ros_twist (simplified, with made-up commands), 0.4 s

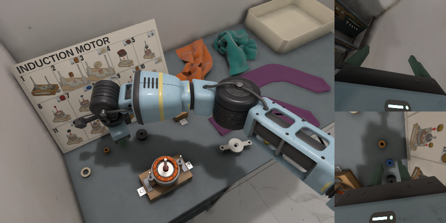R 597 -463 856, 0 1 -100, 62 -78 0, 40. L 172 197 652, 63 -16 -76, 18 98 -6, 110. Base. Camera 400 -170 1507, 8 -54 -84, -99 -15 0

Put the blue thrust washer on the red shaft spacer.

right_twist: {linear: {x: -0.006, y: 0.001, z: -0.049}, angular: {x: 0.00, y: 0.00, z: 0.00}}
right_gripper: {position: 0.036}
left_twist: {linear: {x: 0.000, y: 0.000, z: 0.000}, angular: {x: 0.00, y: 0.00, z: 0.00}}
left_gripper: {position: 0.110}
cmd_vel: {linear: {x: 0.000, y: 0.000}, angular: {z: 0.000}}
